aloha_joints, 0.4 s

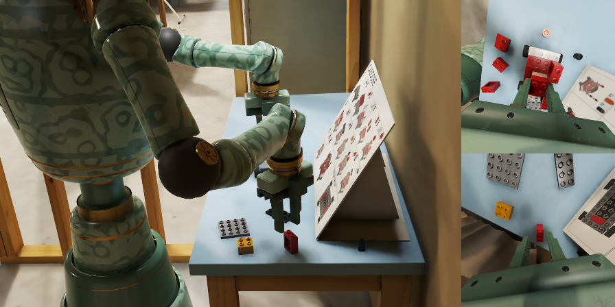R joints 5 49 -31 113 72 -102 -36, 312 -306 808, 0 0 -100, 96 28 0, 34. L joints 47 11 -64 77 77 -109 -21, 449 52 829, 0 0 -100, 94 -35 0, 31. Torso joints 400. Base. Camera -141 -1210 1440, 32 85 -42, 92 -39 -8
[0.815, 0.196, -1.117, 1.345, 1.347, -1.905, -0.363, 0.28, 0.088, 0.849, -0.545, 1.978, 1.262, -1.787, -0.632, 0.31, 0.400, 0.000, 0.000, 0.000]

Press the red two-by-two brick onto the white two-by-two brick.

[0.814, 0.194, -1.118, 1.340, 1.345, -1.903, -0.366, 0.19, 0.078, 0.834, -0.520, 1.942, 1.252, -1.774, -0.478, 0.31, 0.400, 0.000, 0.000, 0.000]
